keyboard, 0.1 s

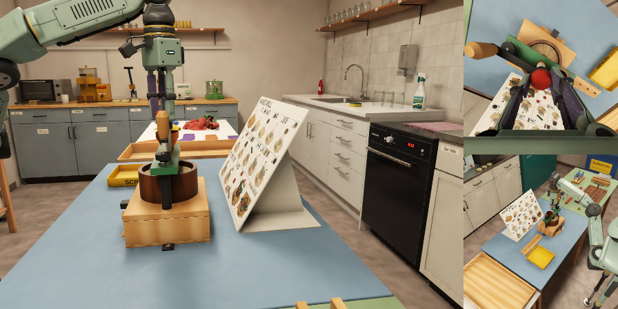R -146 77 690, 0 100 0, -62 0 79, 36. Base. Camera 337, 0 25 97, 100 1 0

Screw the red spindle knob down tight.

> x6
